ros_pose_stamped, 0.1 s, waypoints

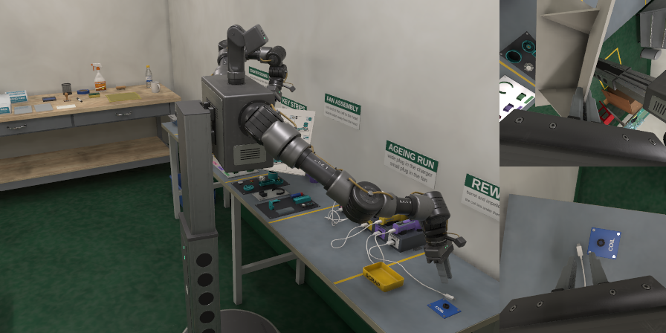R 595 -566 881, 19 -32 -93, -86 -52 0, 25. L 333 417 1197, -31 -39 -87, -54 -67 50, 3. Base. Camera -380 -1552 1782, 27 88 -38, 95 -30 -1
right_pose: {position: {x: 0.5951, y: -0.5658, z: 0.8809}, orientation: {x: 0.855, y: -0.483, z: 0.165, w: 0.092}}
right_gripper: {position: 0.0246}
left_pose: {position: {x: 0.3332, y: 0.4167, z: 1.1969}, orientation: {x: 0.911, y: -0.321, z: -0.085, w: 0.245}}
left_gripper: {position: 0.0027}
base: {forward: 0.0000, left: 0.0000, turn_left: 0.000}

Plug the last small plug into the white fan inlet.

right_pose: {position: {x: 0.6062, y: -0.5647, z: 0.8578}, orientation: {x: 0.853, y: -0.492, z: 0.151, w: 0.086}}
left_pose: {position: {x: 0.3324, y: 0.4160, z: 1.1981}, orientation: {x: 0.911, y: -0.322, z: -0.086, w: 0.245}}
left_gripper: {position: 0.0004}
